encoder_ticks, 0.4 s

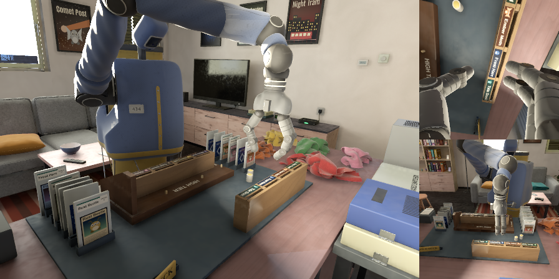R joints 126 -7 -114 77 -71 42 141, 758 246 202, -1 0 -100, 85 53 -1, 56, tips 0 -40 177, 15 39 178, -15 39 178. Torso joints 468. Base. Camera 1341 -219 436, -87 40 -28, 41 91 4
3481,1965,748,2922,1246,2521,3657,56,0,-40,177,15,39,178,-15,39,178,468,0,0,2048

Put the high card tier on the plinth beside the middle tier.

3438,1911,736,2865,1260,2497,3759,56,0,-40,177,15,39,178,-15,39,178,468,0,0,2048
